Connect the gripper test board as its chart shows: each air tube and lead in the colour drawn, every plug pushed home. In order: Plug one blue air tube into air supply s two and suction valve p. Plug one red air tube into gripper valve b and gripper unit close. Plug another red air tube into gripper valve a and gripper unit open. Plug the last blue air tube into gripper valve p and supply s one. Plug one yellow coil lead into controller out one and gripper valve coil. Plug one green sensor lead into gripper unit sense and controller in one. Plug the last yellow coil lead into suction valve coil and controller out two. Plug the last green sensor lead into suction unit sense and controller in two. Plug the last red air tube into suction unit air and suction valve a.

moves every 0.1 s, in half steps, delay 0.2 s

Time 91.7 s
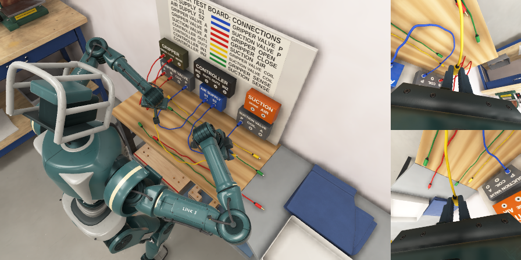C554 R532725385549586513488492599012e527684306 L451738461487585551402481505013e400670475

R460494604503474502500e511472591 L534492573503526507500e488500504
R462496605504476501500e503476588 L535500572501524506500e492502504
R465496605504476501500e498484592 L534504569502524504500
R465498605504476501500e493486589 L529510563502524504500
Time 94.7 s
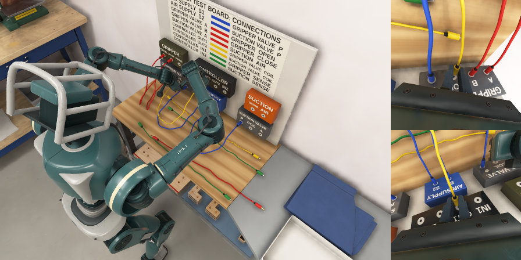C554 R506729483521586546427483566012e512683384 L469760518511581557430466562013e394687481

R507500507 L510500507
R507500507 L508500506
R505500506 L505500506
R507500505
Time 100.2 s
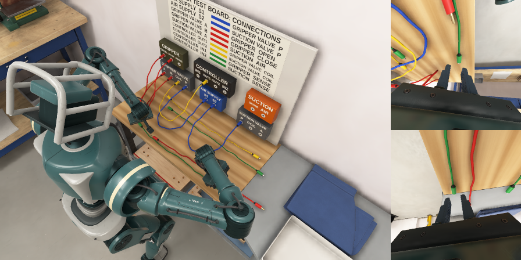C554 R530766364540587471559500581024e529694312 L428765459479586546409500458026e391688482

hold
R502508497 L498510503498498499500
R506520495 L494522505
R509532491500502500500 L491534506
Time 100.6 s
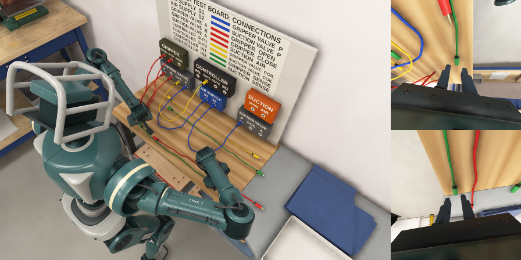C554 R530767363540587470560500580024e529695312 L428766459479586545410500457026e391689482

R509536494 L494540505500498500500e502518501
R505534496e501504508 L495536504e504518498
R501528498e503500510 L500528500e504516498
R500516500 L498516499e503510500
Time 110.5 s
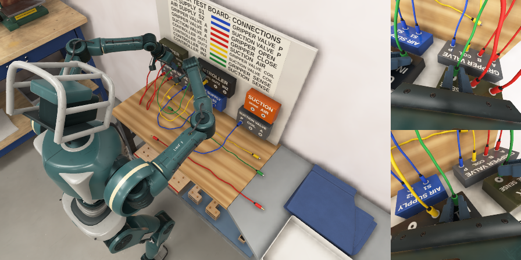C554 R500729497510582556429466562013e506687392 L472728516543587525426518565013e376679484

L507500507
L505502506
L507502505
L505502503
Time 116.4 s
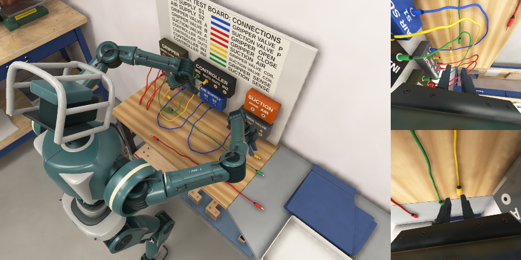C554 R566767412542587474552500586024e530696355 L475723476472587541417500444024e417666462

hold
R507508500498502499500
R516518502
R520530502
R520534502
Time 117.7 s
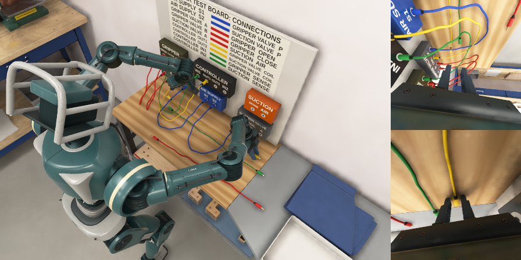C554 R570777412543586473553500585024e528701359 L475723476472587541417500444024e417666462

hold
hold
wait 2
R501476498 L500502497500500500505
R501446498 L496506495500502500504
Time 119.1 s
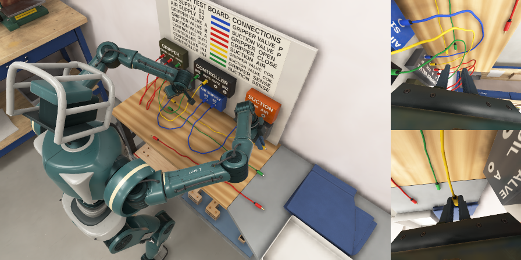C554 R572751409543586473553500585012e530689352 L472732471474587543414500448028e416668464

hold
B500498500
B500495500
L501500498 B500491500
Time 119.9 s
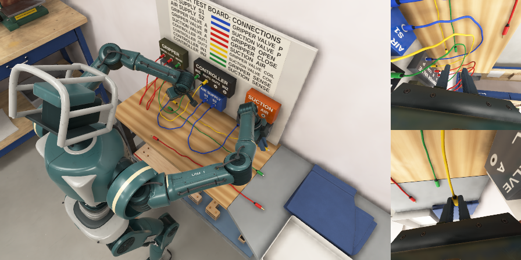C554 R575751407543586473553500585012e533689350 L475732468474587543414500448028e418668462

B499475500
B500472500
B500469500
B499466500
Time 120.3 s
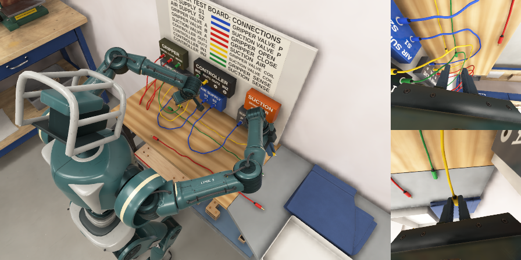C554 R582751400543586473553500585012e539689343 L482732462474587543414500448028e425668456

B499464500
B499463500
B500462500
B499461501
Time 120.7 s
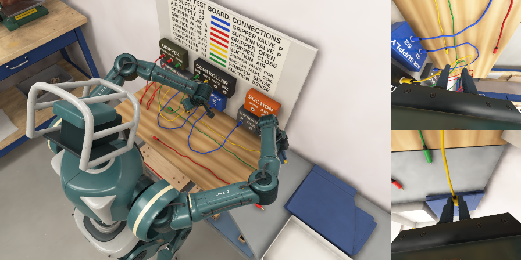C554 R593751390543586473553500585012e550689334 L493732452474587543414500448028e435668446

B499460501
B499460500
B499461500
B499461500
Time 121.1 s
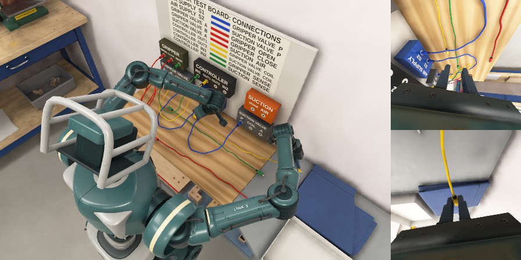C554 R605751379543586473553500585012e562689323 L505732441474587543414500448028e447668435

B499461500
B500462500
B500464500
B499466500
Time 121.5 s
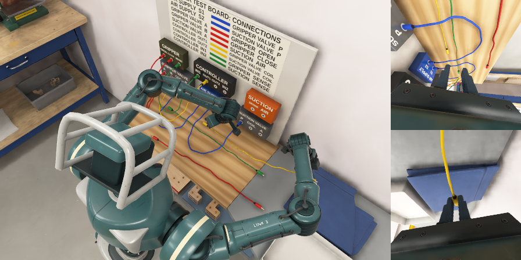C554 R617751368543586473553500585012e575689312 L518732430474587543414500448028e460668424

B499468500
B499470500
B500473500
B500476500
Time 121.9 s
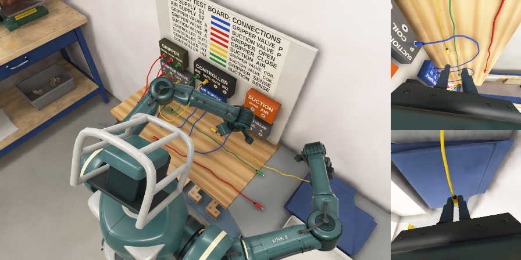C554 R628751359543586473553500585012e586689302 L528732420474587543414500448028e471668414

B500479500
B499483500
B499486500
B500489500
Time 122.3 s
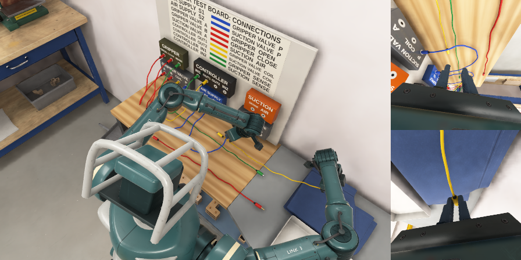C554 R636751352543586473553500585012e593689296 L536732414474587543414500448028e479668407

B500493500
hold
hold
hold
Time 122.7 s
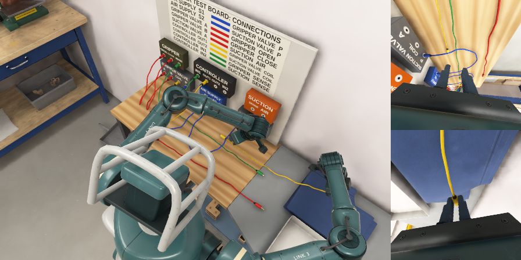C554 R639751349543586473553500585012e597689292 L539732411474587543414500448028e482668404

hold
hold
hold
hold
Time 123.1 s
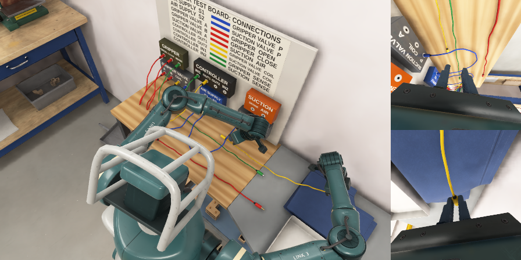C554 R638751350543586473553500585012e597689292 L539732411474587543414500448028e482668404

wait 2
R502484497 L505518506
R505466493 L512540514500502500500
R507448490 L519562521500504500500
R509436487 L523572526500504500500
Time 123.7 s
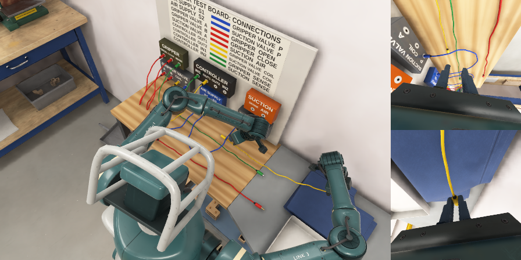C554 R639749349543586473553500585012e597689292 L539734412474587543414500448028e483669404

R510428485 L525580527500504500500
R509426484 L526582529500504500500e524552490
R509428484 L526580529501504498500e524550487
R509434487 L521574525500504497500e519550491
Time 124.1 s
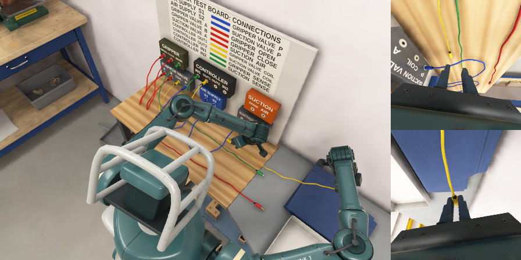C554 R641735346543586474553500585012e597683289 L544750418475586543413499451028e487679404

R507450490 L512562521e512540494
R505466493 L504548515500502500500e505532496
R502484497 L501526508e504518498
hold
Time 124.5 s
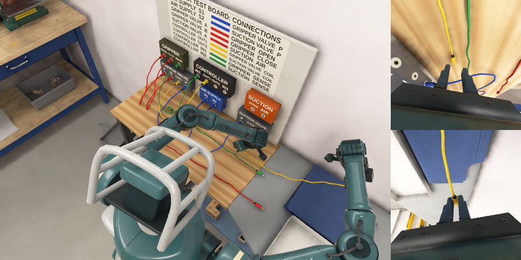C554 R642723344543587473553500585012e596678287 L548765423476587544412500452028e491689402

L500500500
R501502498
hold
hold
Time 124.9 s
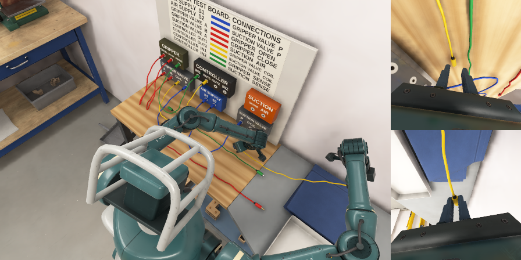C554 R642721344543586473553500585012e596677287 L548767423476587544412500453028e492691401

hold
R501498498
hold
hold
hold
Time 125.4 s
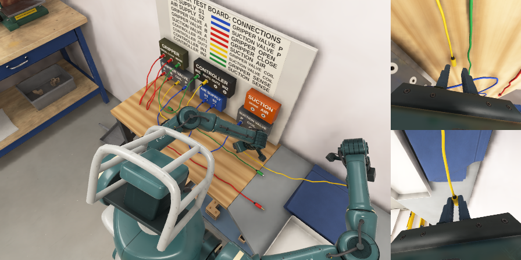C554 R643721344543586473553500585012e596677286 L548767423476587544412500453028e492691401

hold
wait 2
L500508507
L498516516
L499526522
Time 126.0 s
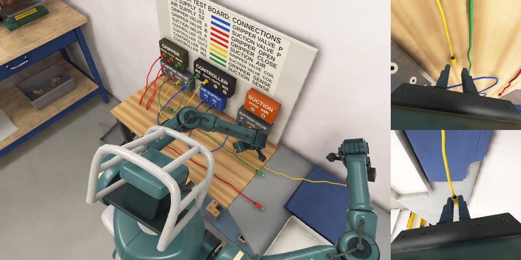C554 R643721343543586473553500585012e596677286 L548767424476587544412500453028e492691401

L499532522501498498500
L499534512
L499528504
L500516500
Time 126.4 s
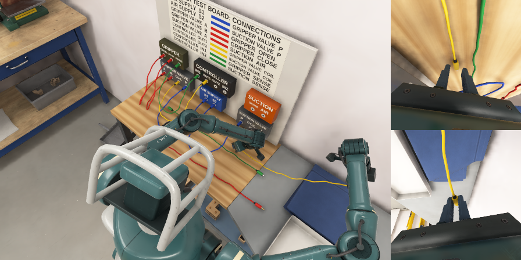C554 R643721343543586473553500585012e596677286 L547773428476586544412500452028e492695401

hold
hold
L500500500498500499472
hold
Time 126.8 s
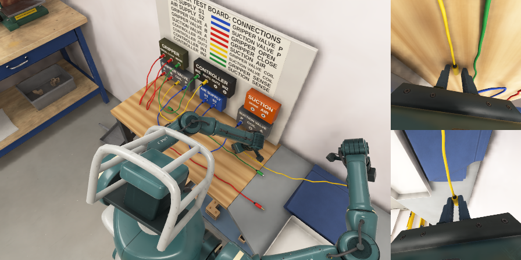C554 R643721343543586473553500585012e596677286 L547776428476586544412500452028e492698401

hold
hold
hold
hold
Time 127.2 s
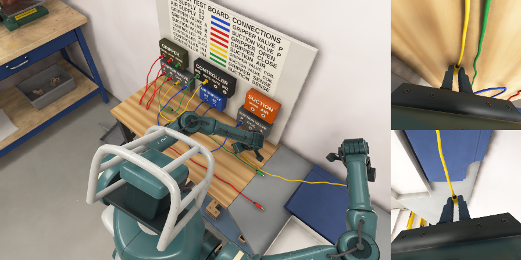C554 R643721343543586473553500585012e596677286 L547776428476587544412500452013e492698401

hold
hold
hold
R490500510503496500500 L500476500500502500500
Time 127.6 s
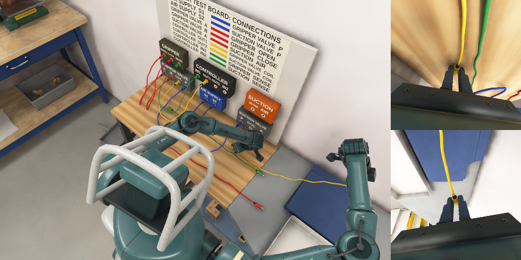C554 R643721343543586473553500585012e596677286 L547776428476587544412500452013e492698401

R478500524504490498500 L500450500502506501500
R454498548508478496500 L497426505502512501500e480444518
R432500572511468495500 L491420509500520500500e471432524
R419502582513464495500 L485418514499528502500
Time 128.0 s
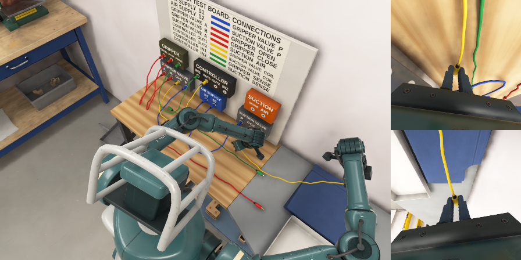C554 R639721347545586477548498588012e596677286 L547769428478587545411500455013e491695402

R417502586513464495500 L480418518499532502500
R417510586514464498500 L477424523499534502500
R417514586514462498500 L475428529500534500500
R417518586514462498500 L470434535500534500500
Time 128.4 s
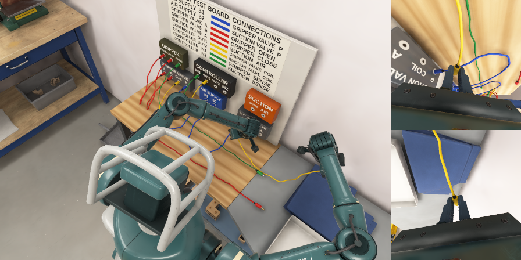C554 R623722364551586498524488596012e596676289 L544751431487587548403500474013e482681408

R416522583514464500500 L465438542499534502500e430458526
R416526583514464500500 L464444548499534502500e427464524
R418530581514464500500 L462450549500532500500e422474523
R419534582513464502500 L460456550500532500500e421484522
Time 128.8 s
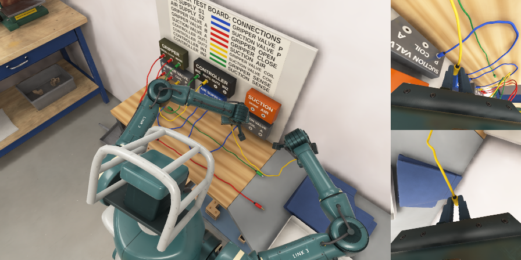C554 R605726382549585520498478598012e594678296 L537737438500587550400500500013e468671415

R418538581512464504500 L457460553500532500500e423490519
R419540580514464505500 L457466553500532500500e425496515
R420542578514464505500 L458472551500532500500
R423546578514464505500e481528543 L462478549502530501500
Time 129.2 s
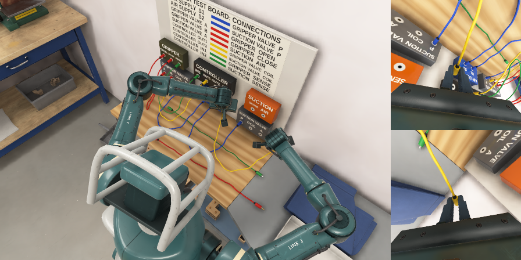C554 R587734399540583540473469591012e592682305 L529728449512587548403500523013e451667419

R424550576514466505500 L464484548500530503500
R424554576513466506500 L466492544499530502500
R426556573510466507500 L468498541500530500500
R431558573510468507500 L471504541500530500500
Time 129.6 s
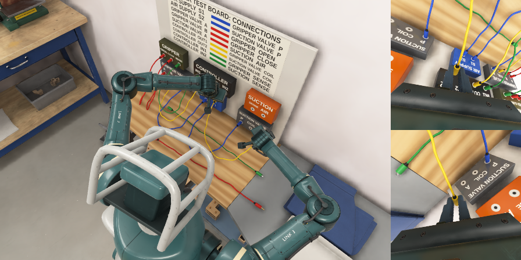C554 R570744415525579556453460578012e588689314 L520724459522587545411499545013e437668421

R440558570510470507500 L478508541500528500500
R461550561508474506500 L493512537500522500500
R482538549507482505500 L502514531500516500500
R497522528505490503500 L504508518500510500500
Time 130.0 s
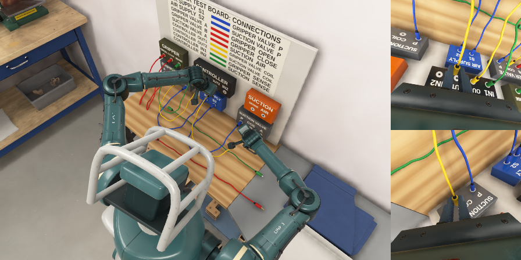C554 R556756430507576564439452563012e581699324 L515725468531587539422500562013e428673423

L503502507
hold
hold
hold
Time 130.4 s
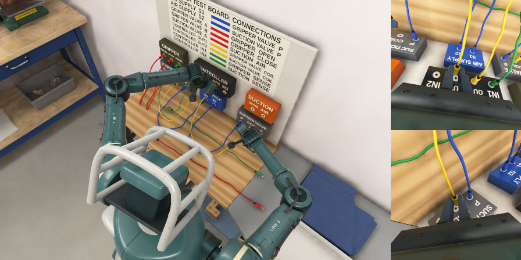C554 R555760435501574567436449557012e577703328 L515727471533587537426500567013e428675423

R510506500497500500500 L499500512499500502500
R519512501496500502500 L499502522498500503500
R520510507 L504502522
R515504510 L508502516e517496500
R510500510 L509500511
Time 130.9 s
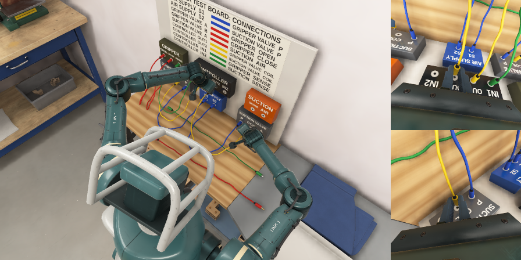C554 R557761435500575566436450558012e577704328 L515727473532587536426500567013e429675423

R509500509 L509498509
R509500509 L509500509
R509500509 L507500507
R507500507 L507500507
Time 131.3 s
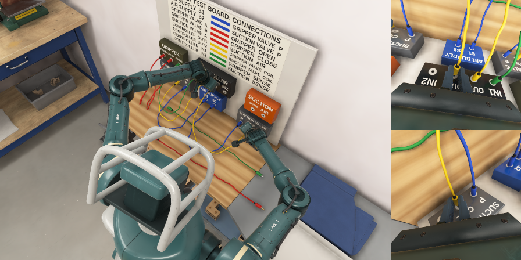C554 R559761437500576565436450558012e576705329 L517727476532588536426499567013e433675424

R505500506498502499500 L505500506
R507502505 L505498503500500500500
R505502503 L503498502
hold
